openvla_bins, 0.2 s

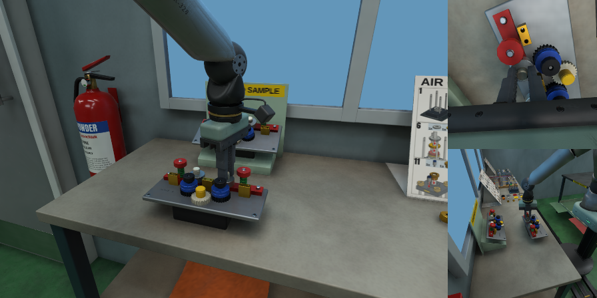R 4 50 535, 1 92 40, -54 34 -77, 15. Base. Camera 345, -1 -92 -39

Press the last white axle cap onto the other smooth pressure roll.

128 128 128 127 130 127 69 128 128 128
